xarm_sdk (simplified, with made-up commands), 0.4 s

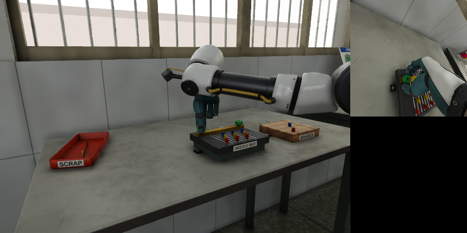R 494 -309 73, 0 1 -100, 37 -93 -1, 31, tips 14 24 124, 24 70 125, 6 70 125, -10 40 66, -21 39 59. Base. Camera 238 292 267, 49 -84 -23, -87 -49 -4
arm.set_servo_cartesian([493.7, -309.4, 72.8, -179.4, -0.1, 21.8])
arm.set_gripper_position(274)
arm.move_thumb(14.5, 23.9, 124.0)
arm.move_index(24.1, 70.0, 125.5)
arm.move_middle(6.2, 69.8, 125.4)
arm.move_ring(-9.8, 40.5, 66.0)
arm.move_little(-21.3, 39.1, 59.4)
base.move(0.0, 0.0, 0.0)

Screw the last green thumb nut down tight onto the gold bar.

arm.set_servo_cartesian([492.8, -310.7, 73.4, -179.9, 0.0, 74.8])
arm.move_thumb(14.1, 23.6, 124.1)
arm.move_index(24.1, 70.5, 125.5)
arm.move_middle(6.1, 69.7, 125.4)
arm.move_little(-21.1, 39.3, 59.6)
base.move(-0.2, 0.1, 0.0)
